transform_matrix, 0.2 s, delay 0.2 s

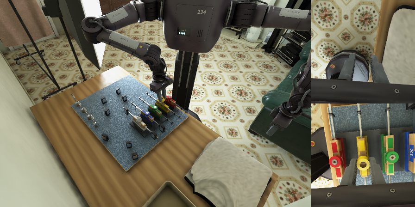R 297 -96 878, 11 18 -98, 85 -53 0, 23. L 427 432 926, 0 0 -100, 85 -53 0, 28. Base. Camera 958 25 1542, -67 -16 -73, -24 97 0
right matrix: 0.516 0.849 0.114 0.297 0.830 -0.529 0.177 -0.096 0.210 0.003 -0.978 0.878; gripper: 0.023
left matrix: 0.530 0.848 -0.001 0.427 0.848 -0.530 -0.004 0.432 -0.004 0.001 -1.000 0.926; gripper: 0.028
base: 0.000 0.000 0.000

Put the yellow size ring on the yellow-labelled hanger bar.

right matrix: 0.517 0.849 0.114 0.297 0.830 -0.529 0.177 -0.096 0.210 0.003 -0.978 0.874; gripper: 0.000
left matrix: 0.530 0.848 -0.001 0.427 0.848 -0.530 -0.002 0.431 -0.003 0.000 -1.000 0.926
